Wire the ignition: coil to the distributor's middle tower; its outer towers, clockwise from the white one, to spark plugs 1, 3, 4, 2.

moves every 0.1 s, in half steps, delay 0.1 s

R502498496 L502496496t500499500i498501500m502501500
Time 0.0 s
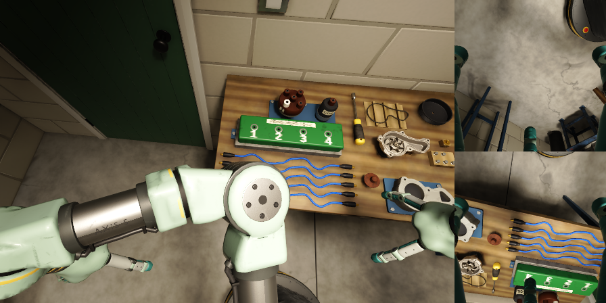C568 R591633257500600500408500539142t500418647i571541647m429541647e647585216 L439624250500600500592500461142t500582647i571459647m429459647e504580266

Lt500494500i492505501m508505501
Lt500475506i475514506m525514506
Lt500472506i471517505m529517505
L500498498t500474503i472516502m528516502
Lt500484499i474515499m526515499
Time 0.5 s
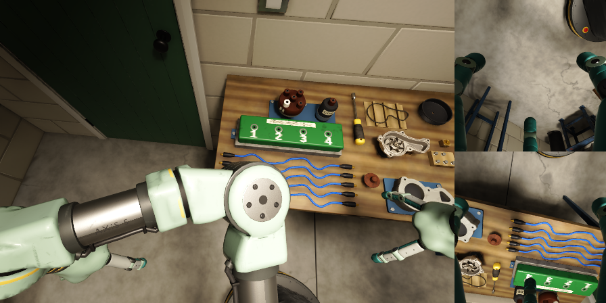C568 R591633257500600499408500539142t500418647i571541647m429541647e647585216 L439624250500600500592500461093t500557652i546473652m454473652e504580266

Lt500489498i477513498m523513498
Lt500488496i480512498m520512498
Lt500489496i481511497m519511497
Li485509496m515509496
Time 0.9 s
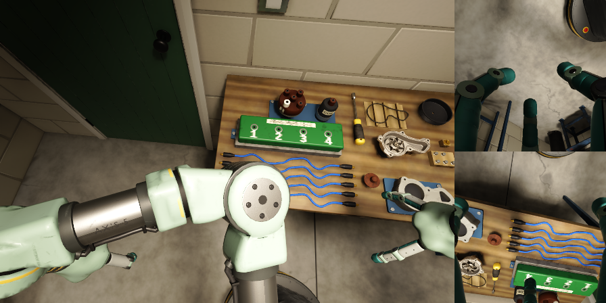C568 R591633257500600499408500539142t500418647i571541647m429541647e647585216 L439624250500600500592500461040t500539649i519489650m481489650e504580266

hold
hold
hold
hold
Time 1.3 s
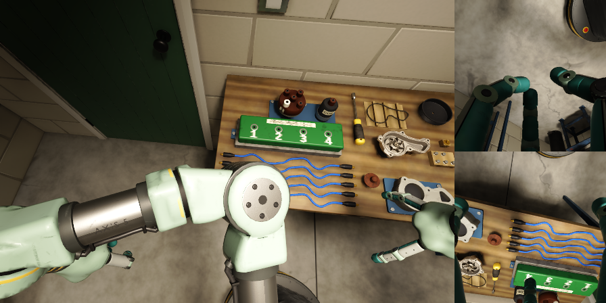C568 R591633257500600499408500539142t500418647i571541647m429541647e647585216 L439624250500600500592500461019t500534647i508496647m492496647e504581266

L502496496
L502494494
L502494492
hold
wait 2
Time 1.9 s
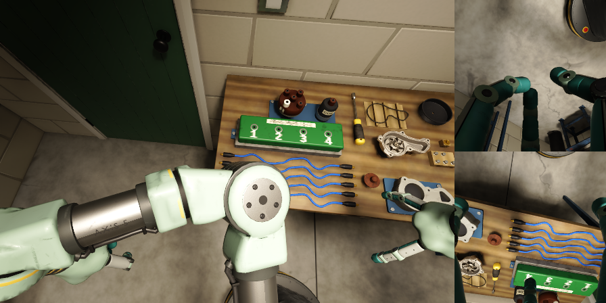C568 R591633257500600499408500539142t500418647i571541647m429541647e647585216 L439623249500600500592500461019t500534647i508496647m492496647e504580266

Rt500504500i495497500m505497500
Rt500509502i489494502m511494502
Rt500527506i471483506m529483506
Rt500528505i471483504m529483504
Rt500523502i473484502m527484502
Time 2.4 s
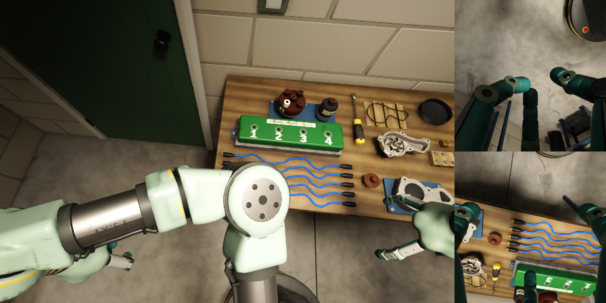C568 R591633257500600499408500539095t500442652i547527652m453527652e647585216 L439624249500600500592500461019t500534647i508496647m492496647e504580265

Rt500514499i475486499m525486499
Rt500511498i478487498m522487498
Rt500513495i479488496m521488496
Ri481489495m519489495
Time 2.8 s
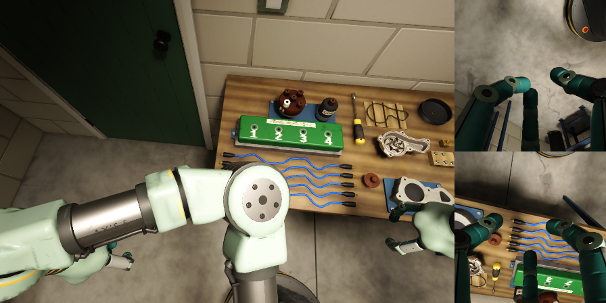C568 R591633257500600499408500539041t500460650i520511650m480511650e647585216 L439624249500600500592500461019t500534647i508496647m492496647e504580265

Rt500506497
Ri493496498m507496498
hold
hold
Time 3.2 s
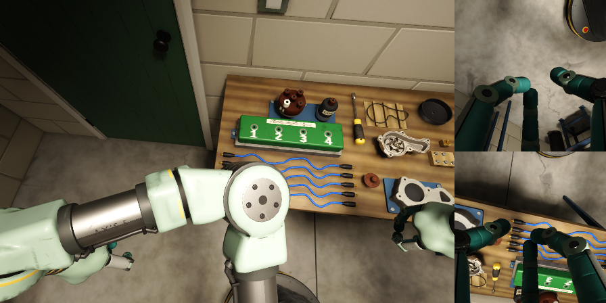C568 R591633257500600499408500539018t500466647i508504647m492504647e647585216 L439624249500600500592500461019t500534647i508496647m492496647e504580265

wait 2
R500496494
hold
R502494494
R502496496
hold
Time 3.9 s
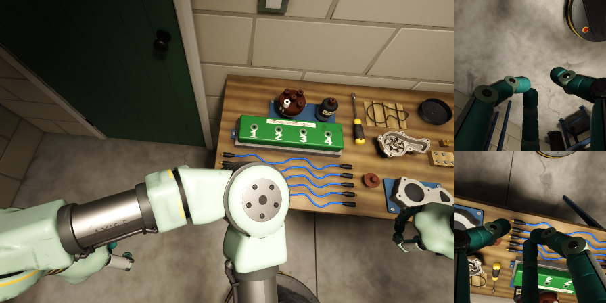C568 R591633256500600499408500539018t500466647i508504647m492504647e647584215 L439623249500600500592500461019t500534647i508496647m492496647e504580266

hold
R500494496 L502492498
R500482496e498486502 L502480498e504486500
R502466496e498470502 L502464496e504470500
R502454496e498458502 L500454496e504458502
R502458496e500462502 L500458496e504462502
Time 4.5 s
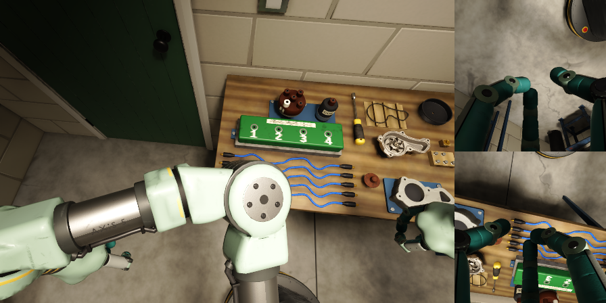C568 R591629256500600499408500539018t500466647i508504647m492504647e647580215 L439620249500600500592500461019t500534647i508496647m492496647e504576265

R500474496 L500474496
hold
hold
hold
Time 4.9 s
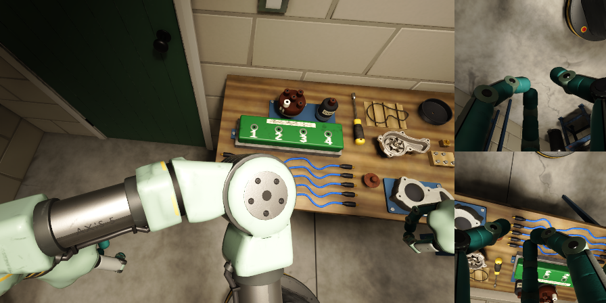C568 R591625256500600500408500539018t500466647i508504647m492504647e647577215 L439616249500600500592500461019t500534647i508496647m492496647e504573265

hold
R502496496
hold
L502496496 B503501502
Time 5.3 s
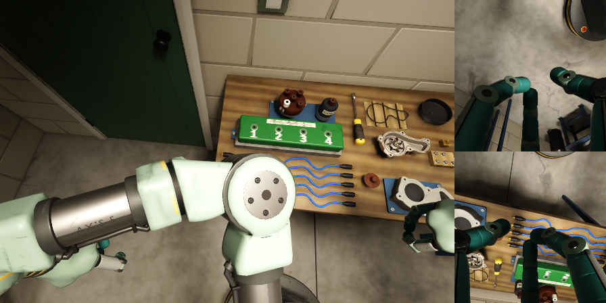C568 R591625256500600499408500539018t500466647i508504647m492504647e647577215 L439616249500600500592500461019t500534647i508496647m492496647e504573265

B510503506
B519506512
B527510517
B534512522
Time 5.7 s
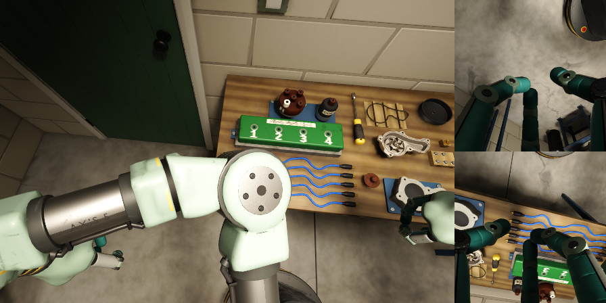C568 R589625264500600500407500536018t500466647i508504647m492504647e645577226 L436615252500600500593500464019t500534647i508496647m492496647e501573271

B540514525
B545516528
B548517531
B550518532
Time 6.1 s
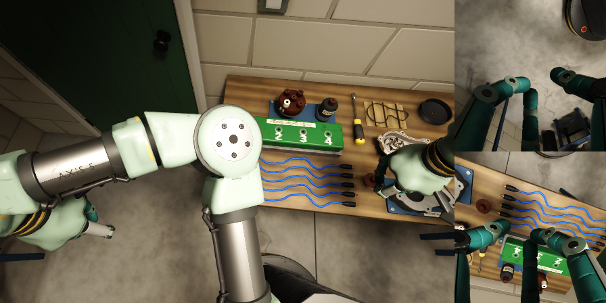C568 R580625288500600499404500528018t500466647i508504647m492504647e640577254 L429616263500600500596500472019t500534647i508496647m492496647e492573287

B550518532
B549518531
B546517530
B542515527
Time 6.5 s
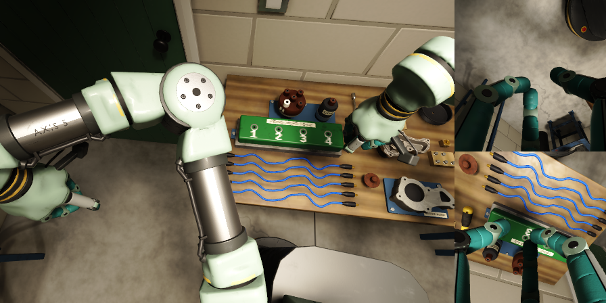C568 R567625312500600499402500519018t500466647i508504647m492504647e630577284 L419616274500600500598500482019t500534647i508496647m492496647e480573302

B537513523
B531510519
B523508515
B514505510
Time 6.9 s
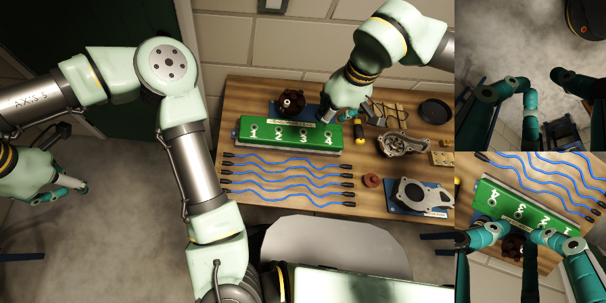C568 R558625327500600499401500513018t500466647i508504647m492504647e623577302 L413616280500600500599500488019t500534647i508496647m492496647e471572312

B506502504
hold
hold
hold
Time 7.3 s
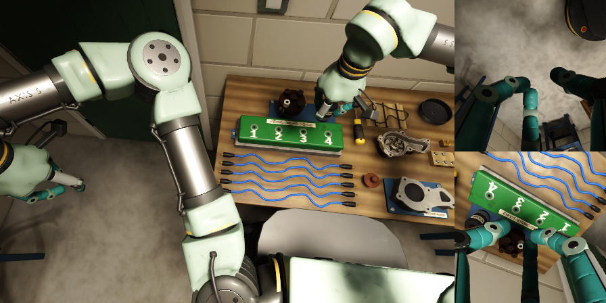C568 R557624328500600500401500512018t500466647i508504647m492504647e622576304 L412615279500600500599500488019t500534647i508496647m492496647e470572313

hold
hold
hold
hold
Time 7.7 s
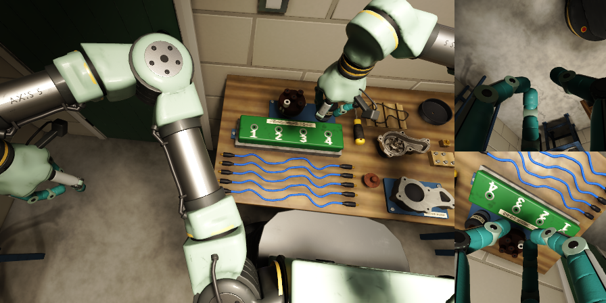C568 R557625329500600499401500512018t500466647i508504647m492504647e622577305 L412616280500600500599500488019t500534647i508496647m492496647e471573313

hold
hold
hold
hold
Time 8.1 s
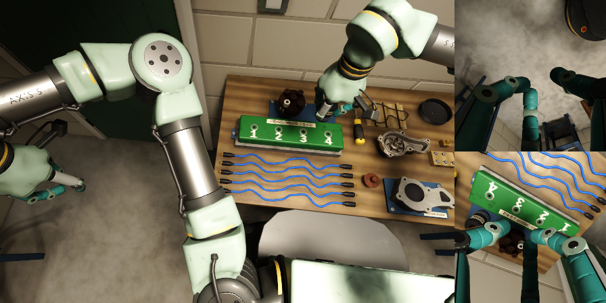C568 R557625328500600500401500512018t500466647i508504647m492504647e622577305 L412616280500600500599500488019t500534647i508496647m492496647e471573313

L487500514499504508500
L471502530497508516500
L453506552495514528500
L441508567493520533500
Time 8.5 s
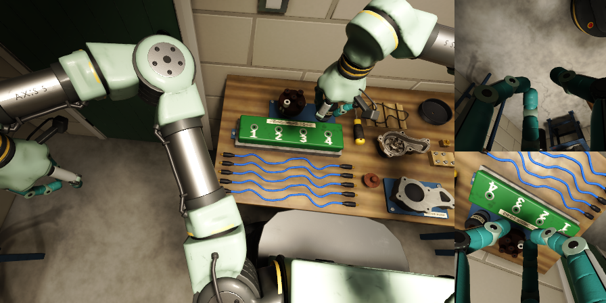C568 R557625328500600500401500512018t500466647i508504647m492504647e622577305 L407616284492600498598508484019t500534647i508496647m492496647e472576315

L435512579492524537500
L433514585491524539500
L436516588491524539500
L439518591493526538500
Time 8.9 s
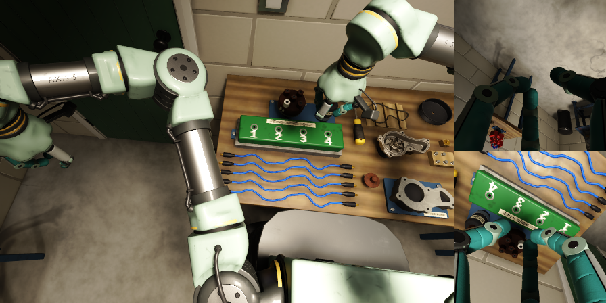C568 R557625329500600499401500512018t500466647i508504647m492504647e622577305 L395619300469595496591528469019t500534647i508496647m492496647e476588319

L445522595493528538500
L448528597492530537500
L454532598492530535500
L458536600492530535500
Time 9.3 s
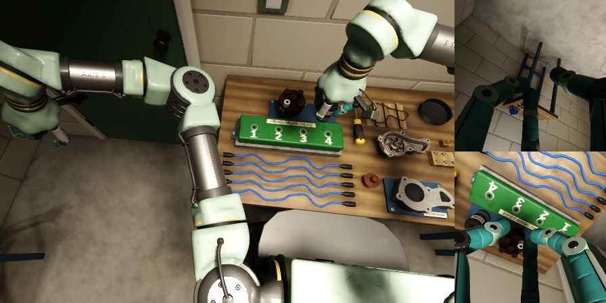C568 R557625328500600500401500512018t500466647i508504647m492504647e622577304 L384624318448586499576545453019t500534647i508496647m492496647e478603322

L462542599493530533500
L467548599493532533500
L472554596494534532500
L476558595492534531500
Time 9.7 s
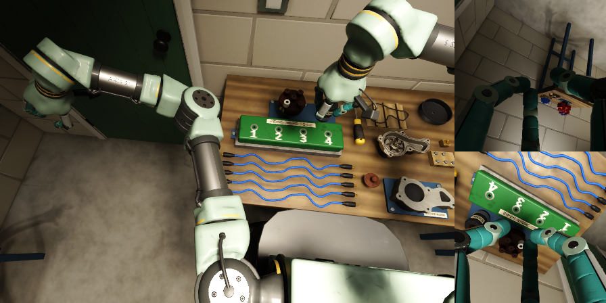C568 R557625328500600500401500512018t500466647i508504647m492504647e622577304 L378632336432573506555556438019t500534647i508496647m492496647e479620321

L482564591492534531500
L487570588492534531500
L491574582492536531500e490608461
L495576577490536530500
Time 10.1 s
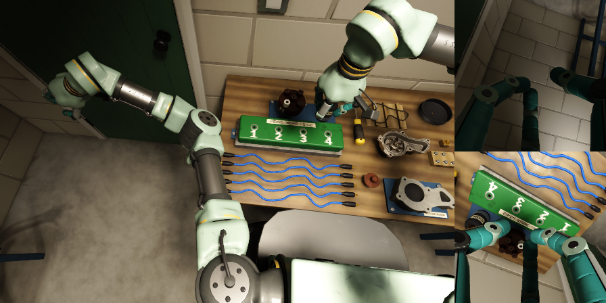C568 R557625328500600500401500512018t500466647i508504647m492504647e622577304 L374645353422560518530560426019t500534647i508496647m492496647e479637316

L497578566490536528500
L500578561490536528500
L504574552490536528500
L505570546488534530500
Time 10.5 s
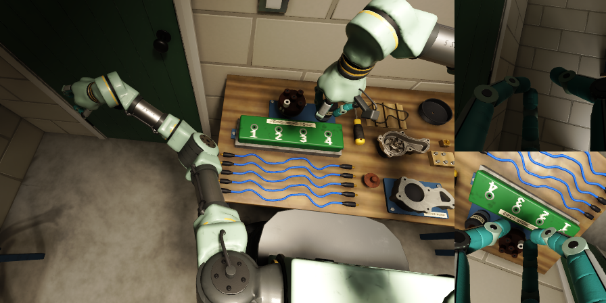C568 R557625328500600500401500512018t500466647i508504647m492504647e622577304 L374659365418548532502558418019t500534647i508496647m492496647e476654307

L504562537488534530500
L504556533490536528500
L505546529490536528500
L504538525490536528500
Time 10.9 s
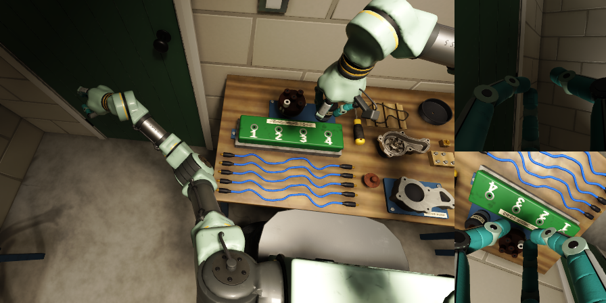C568 R557625328500600500401500512018t500466647i508504647m492504647e622577304 L374669373419536546475550417019t500534647i508496647m492496647e471665297

L505528523490536528500
L506520519490536528500
L509512518491536527500
L509506516491538527500
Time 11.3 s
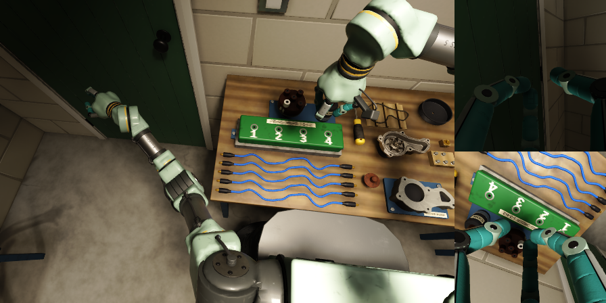C568 R557625328500600500401500512018t500466647i508504647m492504647e622577304 L375674378425525561449538423019t500534647i508496647m492496647e463671287

L511500516491538527500
L512494515489538526500
L515492511490538524500
L516488510488540523500
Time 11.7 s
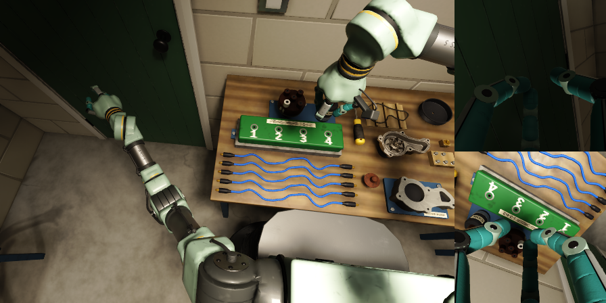C568 R557625328500600499401500512018t500466647i508504647m492504647e622577305 L377674381438519576428524435019t500534647i508496647m492496647e450671276

L517488506487540521500
L518486504485540520500
L519486500483538520500
L520486496483538520500
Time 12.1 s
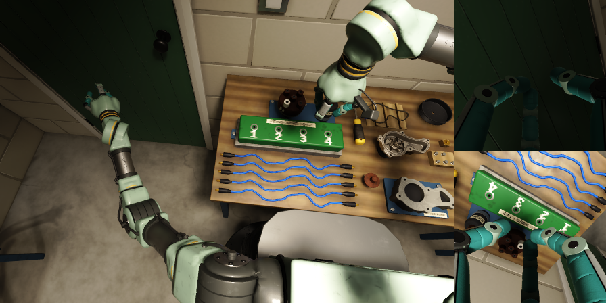C568 R557625328500600499401500512018t500466647i508504647m492504647e622577305 L381672383455519587412508453019t500534647i508496647m492496647e434663266

L522486493481538519500
L523488487479538518500
L523490482476538515500
L523492476474536514500
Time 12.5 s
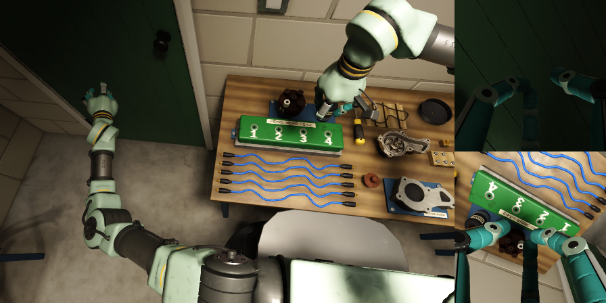C568 R557625328500600499401500512018t500466647i508504647m492504647e622577304 L385671382473525593404493474019t500534647i508496647m492496647e419646259

L515492475479526512500
L510496476485518508500
L515498482488514504500
L512496483490512503500
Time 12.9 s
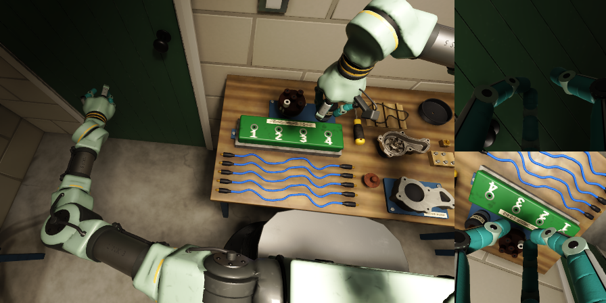C568 R557625328500600500401500512018t500466647i508504647m492504647e622577304 L387671379484534593402486488019t500534647i508496647m492496647e413629259

L513496486490510505500
L513498486490510505500
L514498484490510505500
L513498481490510503500
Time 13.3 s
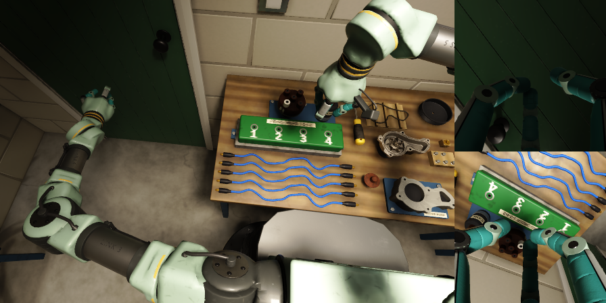C568 R557625328500600499401500512018t500466647i508504647m492504647e622577304 L388671378489539591402482495019t500534647i508496647m492496647e411620260

L511502479490510503500
L513502481490510503500
L513502481490508503500
L512500483490508503500
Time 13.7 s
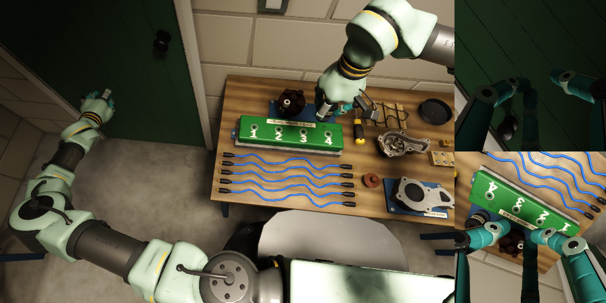C568 R557625328500600500401500512018t500466647i508504647m492504647e622577304 L390671375493544590402480502019t500534647i508496647m492496647e410613261

L510502482490508505500
L510500482490510505500
L512500483488510504500
L515500482488510504500
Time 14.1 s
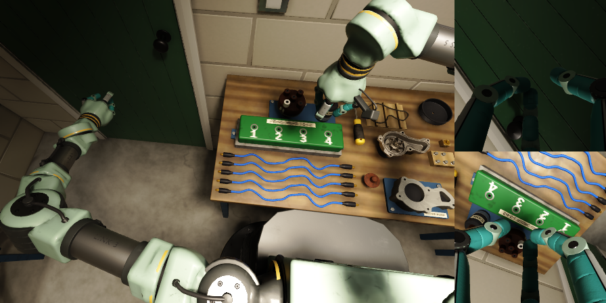C568 R557625328500600500401500512018t500466647i508504647m492504647e622577304 L391672372497549587403478508019t500534647i508496647m492496647e410609261

L513498481488510504500
L513498479488510504500
L513498479488510504500
L516500478486512504500
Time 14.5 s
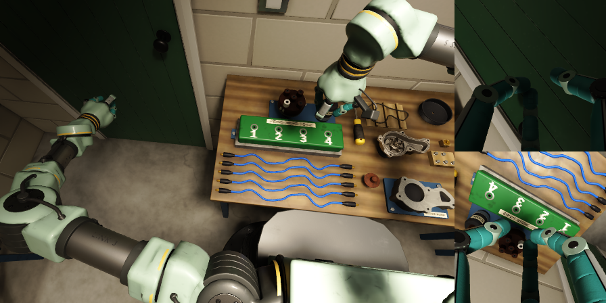C568 R557625328500600499401500512018t500466647i508504647m492504647e622577304 L394673369500555584404476516019t500534647i508496647m492496647e410605261

L518500477484512505500
L521500475484512505500
L524500474483512507500
L529500472481514506500
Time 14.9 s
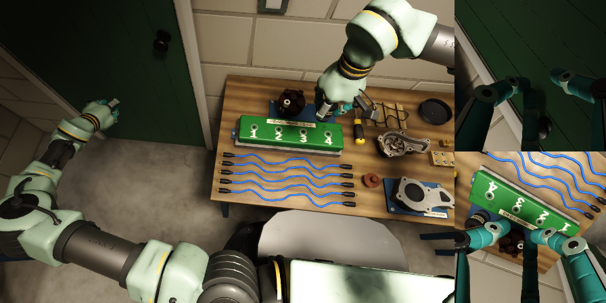C568 R557625328500600499401500512018t500466647i508504647m492504647e622577304 L397675366505563578406476526019t500534647i508496647m492496647e409605258

L537500470477518507500
L539500471478518507500
L536498476480516508500
L525498483487510506500
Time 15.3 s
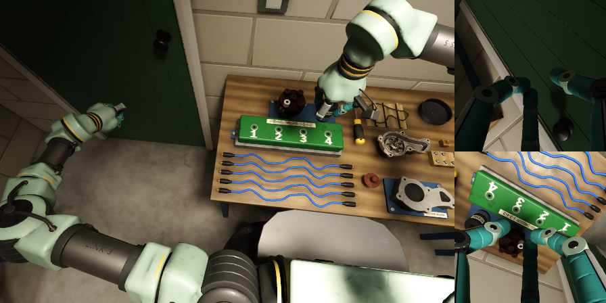C568 R557625328500600499401500512018t500466647i508504647m492504647e622577304 L403676361509573568411476538019t500534647i508496647m492496647e409605257

hold
L508496494
hold
hold
hold
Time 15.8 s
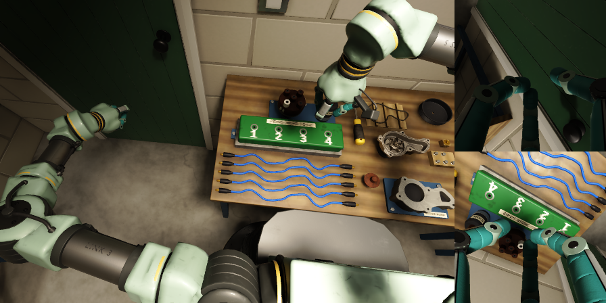C568 R557625328500600499401500512018t500466647i508504647m492504647e622577304 L404676360510575566412476541019t500534647i508496647m492496647e409604257

hold
L504494495
L504492493
hold
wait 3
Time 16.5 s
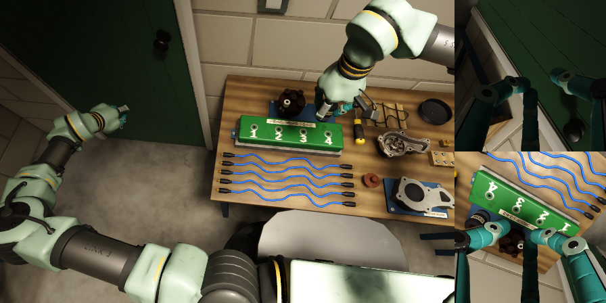C568 R557625328500600500401500512018t500466647i508504647m492504647e622577304 L404676360510575566412476541019t500534647i508496647m492496647e409605256

R510504489496492499500 L515486486494506504500
R517514480493484496500 L525478475490510511500
R527524469489474494500 L541464461483516518500
R534530463488468492500 L548458451479520525500
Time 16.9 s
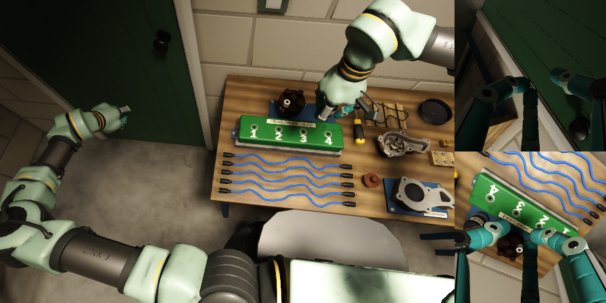C568 R559627326502600496400503504018t500466647i508504647m492504647e624577304 L408674357509578561416473547019t500534647i508496647m492496647e408606253

R539534458486464491500 L552452446476522528500
R539536458484462490500 L553450444475524530500
R539538458482462490500 L553450444476524528500
R538538458482462490500 L555452445474524527500
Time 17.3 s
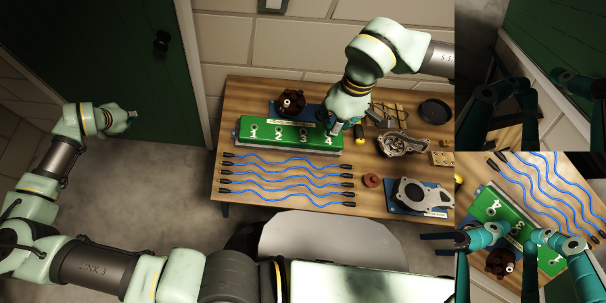C568 R566634319510599488402507481018t500466647i508504647m492504647e627579304 L416666347503587549428468562019t500534647i508496647m492496647e407609248

R538536458484462490500 L555454445474524527500
R538536458484462490500 L557456443473524529500
R538536458484462490500 L562462443473524529500
R538538456482462490500 L566466442474524527500
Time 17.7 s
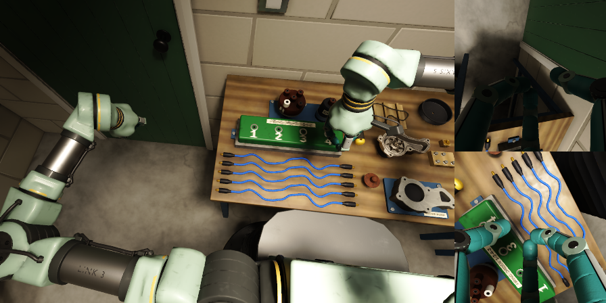C568 R572641311519596482410510458018t500466647i508504647m492504647e629581304 L426659337493593535444467576019t500534647i508496647m492496647e407606250

R538538456482462490500e499506504 L568474443474524527500e507472534
R538536456484462490500e503514503 L572480442474524527500
R538536458484462490500e503514503 L579490440473524529500
R539536458484462490500 L588494439473524529500
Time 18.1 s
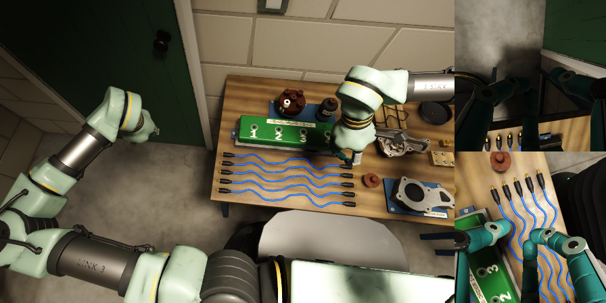C568 R579648304530593478423509437018t500466647i508504647m492504647e630583304 L438656327481595523462471588019t500534647i508496647m492496647e409602256

R539538458484460490500 L589502442474524527500
R538538456484460490500 L592512440474524527500
R536538455484462490500 L596520440474524527500
R536536455484462490500 L601526439474524527500
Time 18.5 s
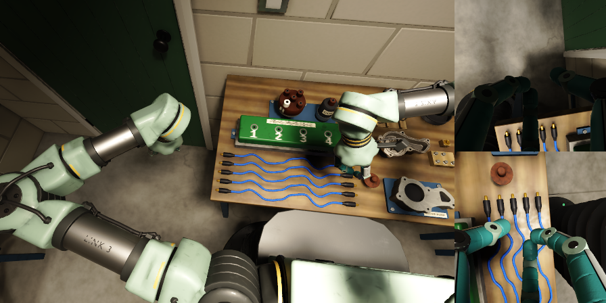C568 R586655296540588477441506419018t500466647i508504647m492504647e630585305 L453657316466593512480480596019t500534647i508496647m492496647e415594271

R538538458484462490500 L603528438474522527500e590460640
R538538458484462490500 L603530438474522527500e611472647
R538540458484462490500 L603530438474524527500
R536542455484462490500 L603534438475524525500
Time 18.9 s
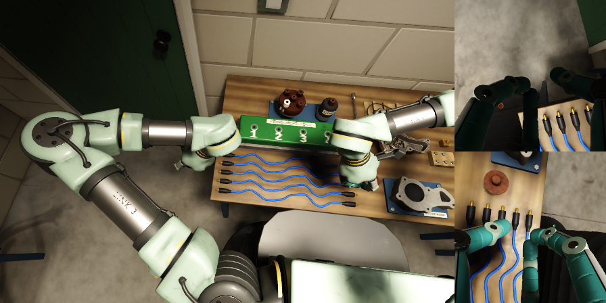C568 R592662289551584479462500408018t500466647i508504647m492504647e628588306 L471663305451587504496493600019t500534647i508496647m492496647e434588296

R534546455482462490500 L605538439476524526500e669534636
R532552456484464490500 L602544442477522524500e676552617
R520562465485470493500 L588554452481516519500
R507568473489476494500 L571562465487510513500
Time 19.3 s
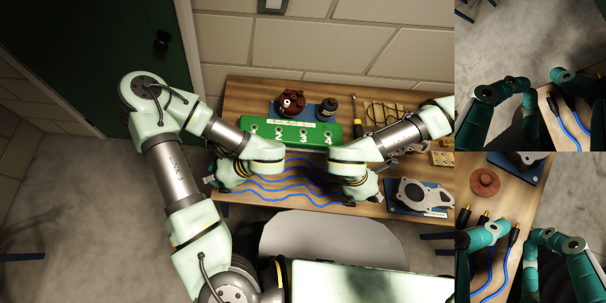C568 R598671282560578483483492402018t500466647i508504647m492504647e623594308 L488671295439579500510507599019t500534647i508496647m492496647e464596317

R495562484 L545558479494506506500
R490548492 L525548489
R491526497 L512528496
hold
